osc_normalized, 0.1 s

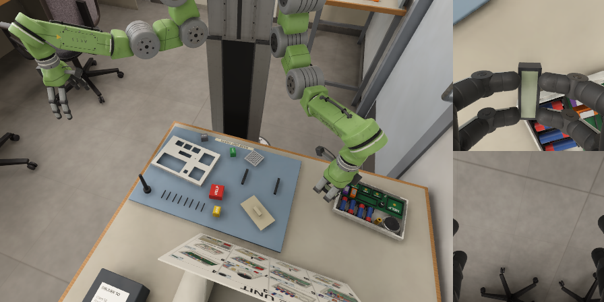R 335 -522 947, 0 0 -100, 99 11 0, 126, tips 18 -74 147, 18 74 147, -18 74 147, -18 -74 147. L 481 372 858, -1 -1 -100, -76 64 0, 14, tips 18 16 130, 18 -15 131, -18 -15 130, -18 15 130. Base. Camera 922 140 1579, -59 -12 -80, -19 98 0

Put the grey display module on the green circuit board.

[0.000, 0.000, 0.000, 0.000, 0.000, 0.000, -1.00, 0.000, 0.000, 0.000, 0.000, 0.000, 0.000, 0.000, 0.000, 0.000, 0.000, 0.000, 0.000, -0.019, 0.161, 0.004, 0.001, 0.001, 0.127, 1.00, 0.000, 0.000, 0.000, 0.000, 0.000, 0.000, 0.000, 0.000, 0.000, 0.000, 0.000, 0.000, 0.000, 0.000, 0.000]
